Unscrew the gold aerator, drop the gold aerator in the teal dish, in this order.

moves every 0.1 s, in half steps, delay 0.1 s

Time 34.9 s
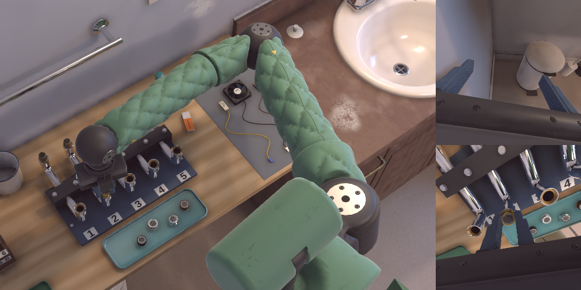C559 R457883445500600500593500538023e550843528 L418950347456553572588508548110e561928264

R500498498500416500500
R500498498500394500500
R500498498500390500500
R500498498500390500500
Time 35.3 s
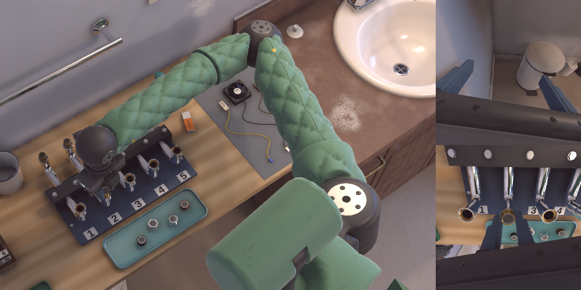C559 R457882445500600500555500583023e550841528 L418950347456553572588508548110e561928264

R500496498500390500500e500482504
R500496496500390500500
R500496496500390500500
R500496496498388500500
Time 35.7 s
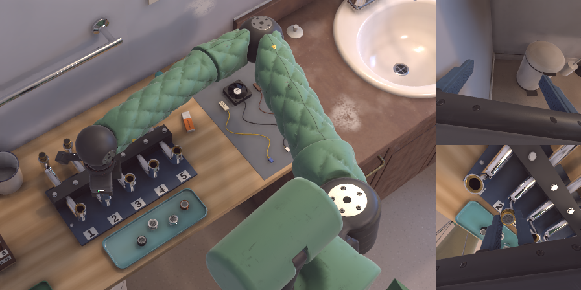C559 R457882445501600501481500598023e550837528 L418950347456553572588508548110e561928264

R500496496498388500500e502482504
R500496496500392502500
R500496496500390502500
R499496494500390500500
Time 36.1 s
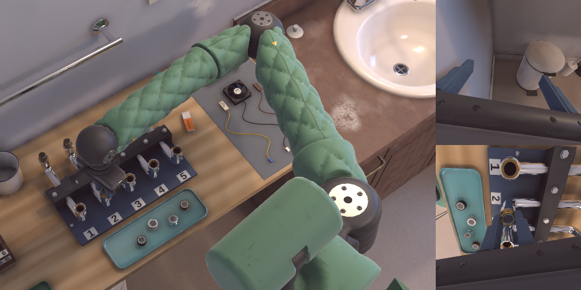C559 R457882445500600501416500555023e550834529 L418950347456553572588508548110e561928264

R499496494500388500500
R501494494498390500500
R501494494498390500500
R501494494500390500500e500488502
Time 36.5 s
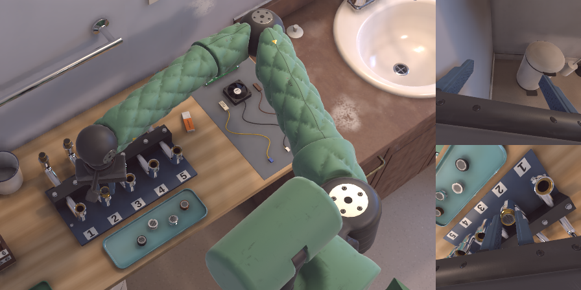C559 R457882446500600500402500478023e550832529 L418950347456553572588508548110e561928264

R501494494500390500500
R501494494500390500500
R502494496500388498500
R502494496500390498500e496484500
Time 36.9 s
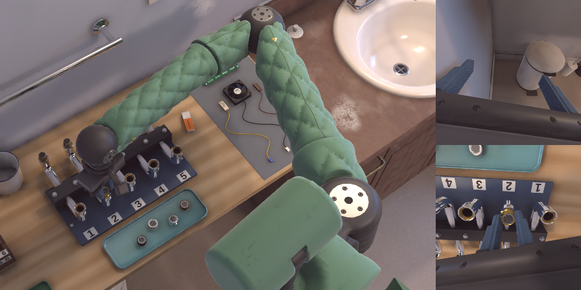C559 R457882445499600500448500415023e550830529 L418950347456553572588508548110e561928264

R502494496500392500500
R502494496500392500500
R502494496500396500500
R502494498500434500500
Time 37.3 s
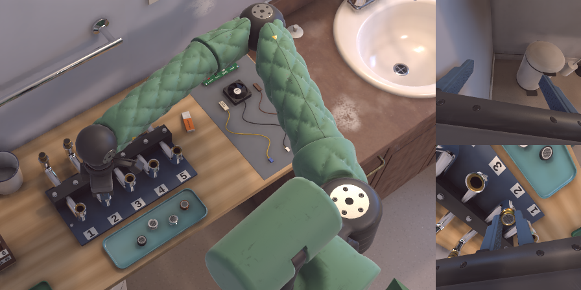C559 R457882445500600500524500403023e550827530 L418950347456553572588508548110e561928264

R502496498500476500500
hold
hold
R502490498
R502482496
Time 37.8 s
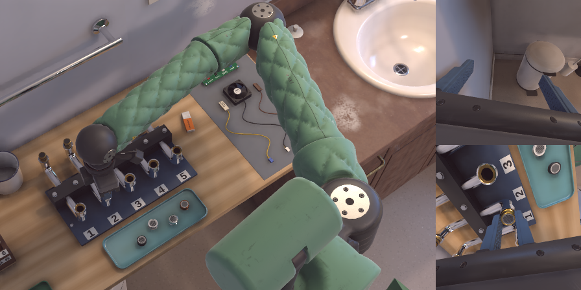C559 R457882445500600500542500409023e550826530 L418950347456553572588508548110e561928264

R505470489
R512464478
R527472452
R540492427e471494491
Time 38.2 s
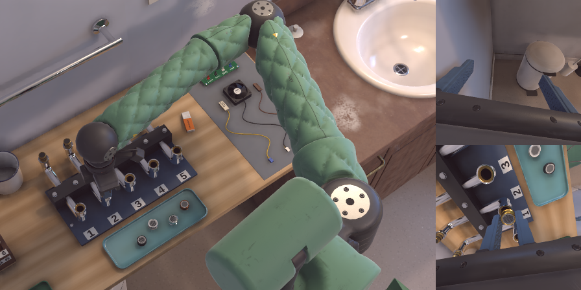C559 R458877443500600500542500409024e549824530 L418950347456553572588508548110e561928264

R543520420e464514486
R540544429e468534486
R533566442e476548489
R527578454
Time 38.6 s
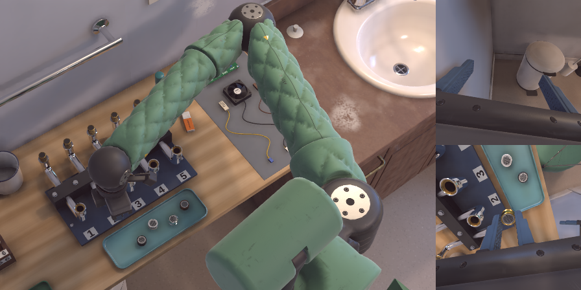C559 R466880428500600500542500409023e542826527 L418950347456553572588508548110e561928264

R518578468
R512568480
R505550491
R503532496
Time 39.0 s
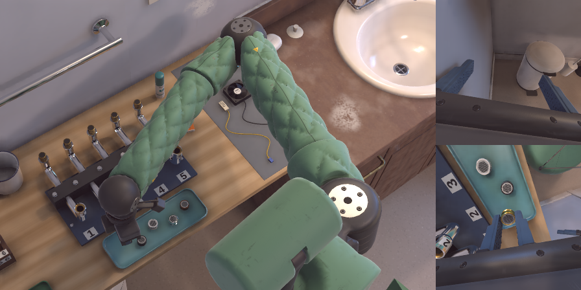C559 R470896421500600500542500409023e539837525 L418950347456553572588508548110e561928264

R502512498
hold
R502498500
hold
hold
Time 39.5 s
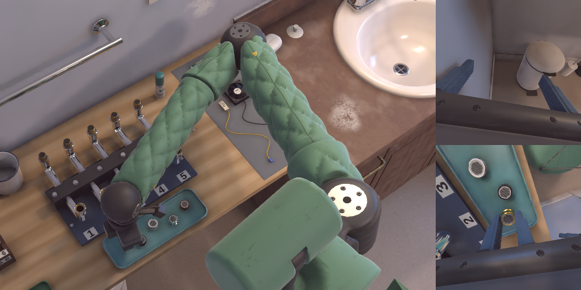C559 R470901421500600500542500409023e540840525 L418950347456553572588508548110e561928264

hold
R500508498
R500518498
R502520498
R502516500
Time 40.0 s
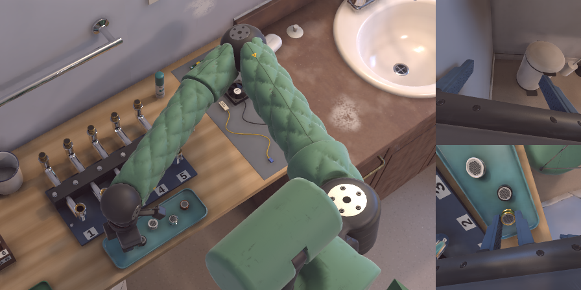C559 R470903421500600500542500409023e540841525 L418950347456553572588508548110e561928264

R500510500
hold
R502500498
hold
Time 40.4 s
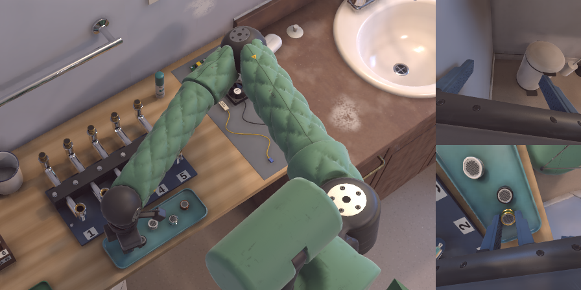C559 R470906421500600500542500409023e540843524 L418950347456553572588508548110e561928264

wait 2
R500498500500500500515
R500498500500500500511
hold
R502498498
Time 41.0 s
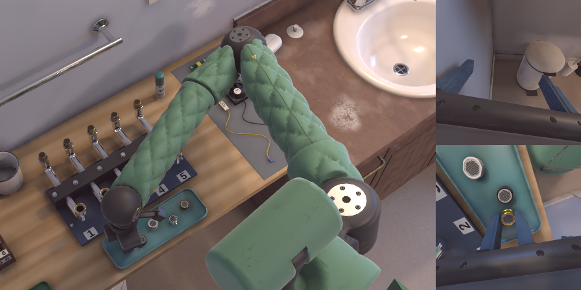C559 R470906421500600500542500409024e540843524 L418950347456553572588508548110e561928264

hold
hold
R502490500
R502476500
R500452500
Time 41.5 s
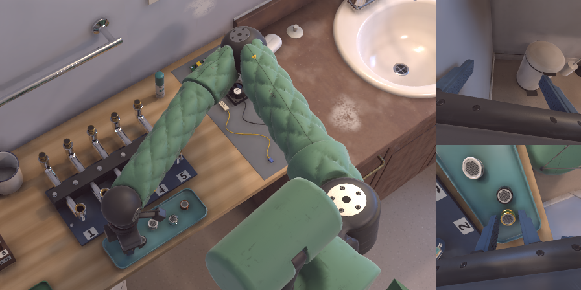C559 R470905421500600500542500409034e540842524 L418950347456553572588508548110e561928264

R500424504502500504500
R501406510503500512519
R500402516507500521500
R503404526507500527540
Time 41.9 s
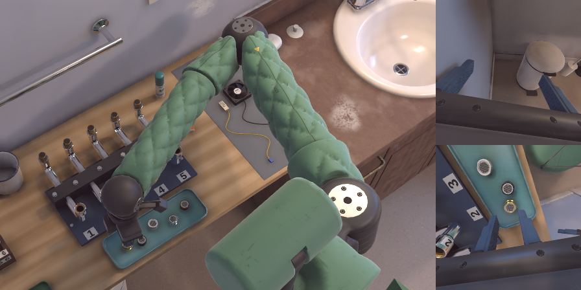C559 R470892422496600501542503409034e541834526 L418950347456553572588508548110e561928264

R507406537510500531500
R507426541509500527500
R506450534506500519500
R504476520
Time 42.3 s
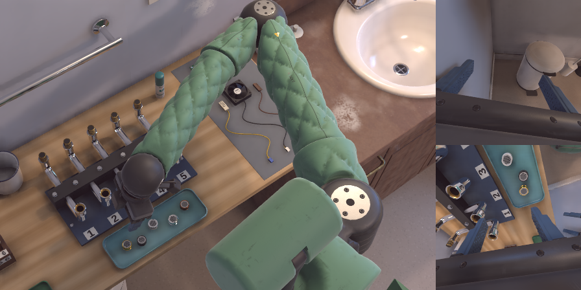C559 R471873429476597507540517410074e552823530 L418950347456553572588508548110e561928264

R501490508500500504500
hold
hold
hold
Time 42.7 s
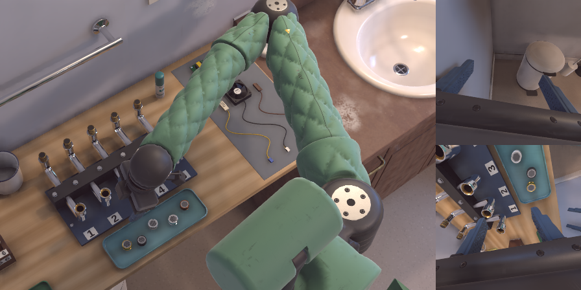C559 R471870432471595508539519410074e557822532 L418950347456553572588508548110e561928264

hold
hold
hold
hold
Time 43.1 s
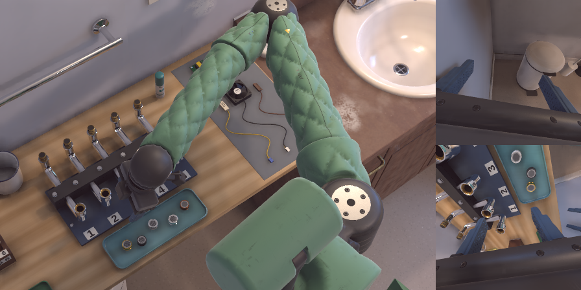C559 R471870432471596508539519410074e556822532 L418950347456553572588508548110e561928264

hold
hold
hold
hold
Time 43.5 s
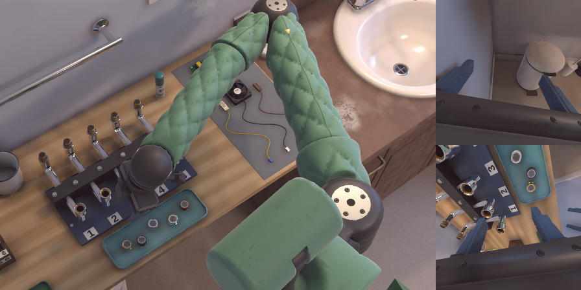C559 R471870432472596508539519410074e556822532 L418950347456553572588508548110e561928264

done
